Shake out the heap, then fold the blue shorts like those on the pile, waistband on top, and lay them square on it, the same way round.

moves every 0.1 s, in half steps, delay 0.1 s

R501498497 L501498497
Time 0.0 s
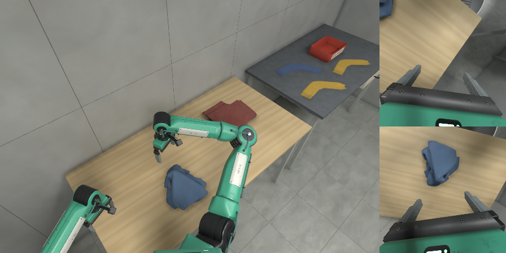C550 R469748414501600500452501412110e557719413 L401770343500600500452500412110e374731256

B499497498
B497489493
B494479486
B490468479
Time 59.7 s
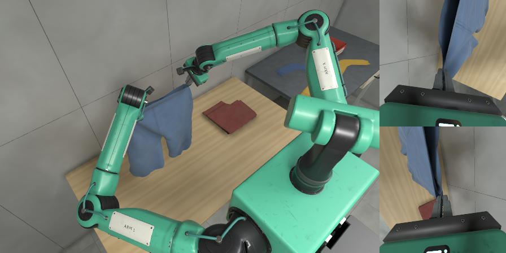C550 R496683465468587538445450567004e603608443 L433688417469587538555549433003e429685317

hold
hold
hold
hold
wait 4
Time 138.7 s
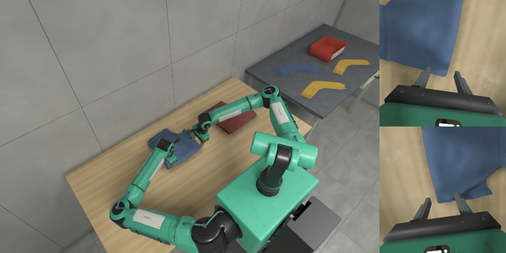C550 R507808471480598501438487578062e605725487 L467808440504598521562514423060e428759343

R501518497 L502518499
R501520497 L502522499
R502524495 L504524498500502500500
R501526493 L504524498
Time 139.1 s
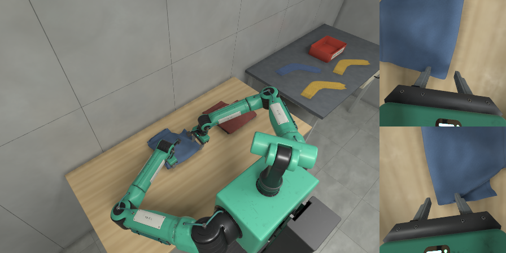C550 R507812471480598501438487578062e605727487 L467812440504598521562513423060e429760343

R502524495 L503524497
R502522495 L501524497501500502500
R502520495 L502520499
R500514496 L504514498
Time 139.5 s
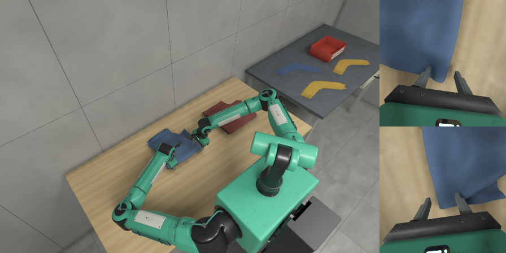C550 R507818470480598501438487577062e604730486 L467818440504598521562514422060e430763342

R501506497 L501508497
hold
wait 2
R500500500 L502500499
R499502498 L502502499
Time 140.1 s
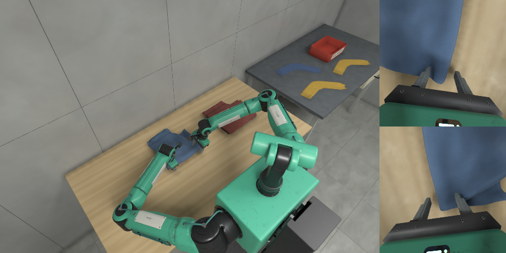C550 R507819470480598501438487577062e603731486 L467819440504598521562514423060e430764342

R499504498 L502504499
R499504498
R499504498 L500502500
R499504498 L500502500
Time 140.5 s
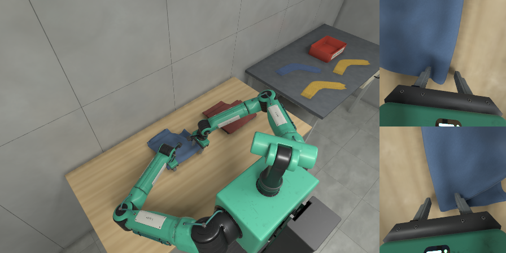C550 R507820470479598501438487577062e603732486 L467820440504598521562514423060e430764343

R500506500 L501502497
R500506500 L501502497
R501506497 L502504499
R501504497
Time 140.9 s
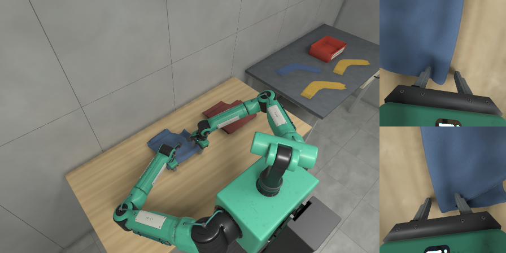C550 R506822470480598501438487577062e603733486 L467820440504598521562514423060e431764343

R499504498 L501502497
R499504498 L501502497
R499504498500500500494 L500504500500500500495
L500504500
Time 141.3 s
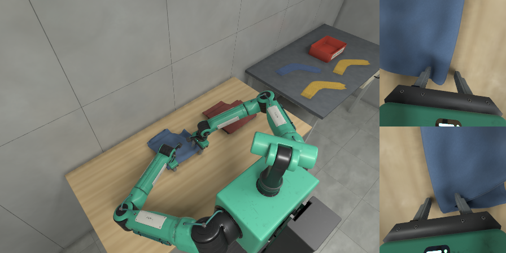C550 R506823470479598501438486577062e602733486 L467821440504598521562514423060e431765343

hold
R501502497 L501502497
R501504497500500500494 L501502497497500499494
hold
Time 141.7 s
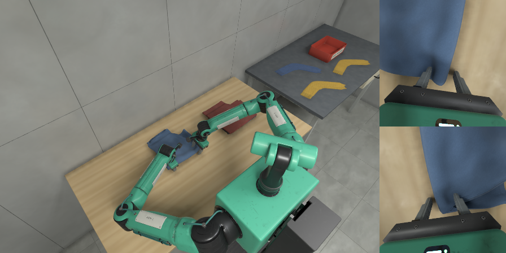C550 R506823470479598501438486577056e602733486 L467822441503598521562515423056e431765343

L502502499500500500500
R501504497 L502504499
R501504497500500500494 L502504499500500500494
hold
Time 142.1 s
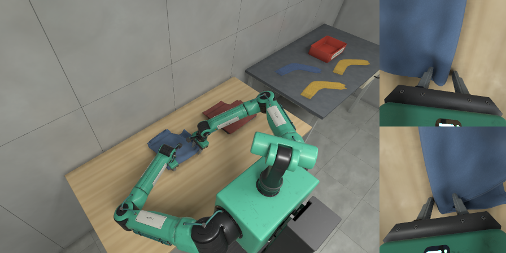C550 R506823470479598501438486577050e602734486 L467822441503598521561514422050e431765343

R503504497499500498497
L501504497
R501506497497500499495 L501504497499500498493
hold
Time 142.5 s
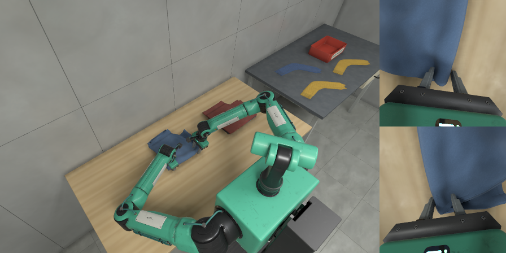C550 R506823470479598502438485577042e602733486 L467822441503598521561515423044e431765343

hold
L501506497
hold
L503506497
R503504497
R503506497
R503506497499500498493 L502506499497500499492
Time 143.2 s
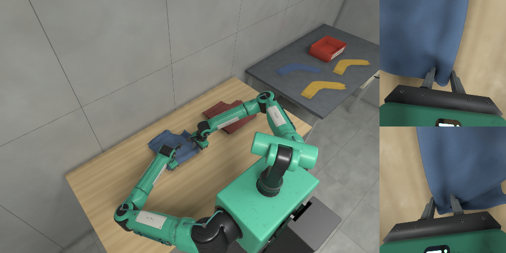C550 R506823470479598501438486577038e602734486 L467822441504598521562515423038e431765343

hold
L503508497
hold
R503506497499500498492 L503506497498500501493
hold
